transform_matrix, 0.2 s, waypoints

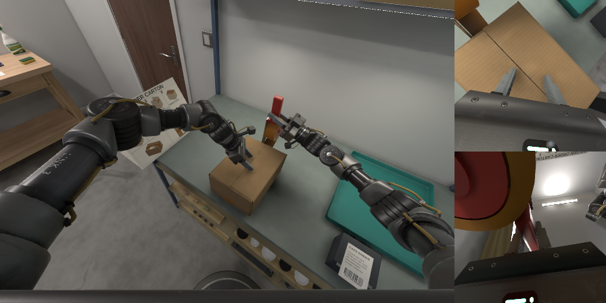R 700 -184 1142, 56 77 30, -79 60 -9, 23. L 566 -94 1000, -2 -57 -82, -100 5 0, 56. Base. Head 0 49. Camera 128 0 1572, 65 0 -76, 0 -100 0
right matrix: 0.255 -0.791 0.556 0.700 0.188 0.604 0.774 -0.184 -0.948 -0.093 0.303 1.142; gripper: 0.023
left matrix: -0.039 -0.999 -0.025 0.566 -0.818 0.046 -0.574 -0.094 0.574 -0.002 -0.819 1.000; gripper: 0.056
base: 0.000 0.000 0.000
head: -0.001 0.861

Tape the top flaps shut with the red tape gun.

right matrix: 0.232 -0.795 0.560 0.699 0.209 0.603 0.770 -0.182 -0.950 -0.062 0.306 1.161; gripper: 0.000
left matrix: -0.038 -0.999 -0.028 0.565 -0.820 0.047 -0.570 -0.095 0.571 0.001 -0.821 0.994
